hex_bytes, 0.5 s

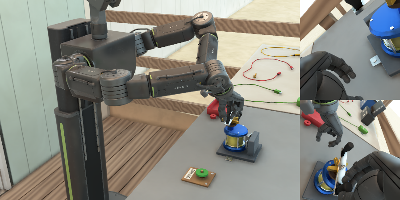R 241 561 1129, 0 100 0, 72 0 69, 13, tips 13 25 104, 20 50 106, 5 51 105, -8 34 55, -18 33 50. L 283 666 1308, 0 100 0, -96 0 26, 32, tips 12 -17 105, 20 -61 105, 5 -62 105, -9 -34 56, -18 -33 50. Base. Camera 720, -1 40 92, 100 3 0

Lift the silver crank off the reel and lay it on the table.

80D803731800800800FFF80C8B87CA7F47E87E98017D47DC8008007DC80A8007E58008008008008008009BE800800800800800800800800800800800800800800800800800800
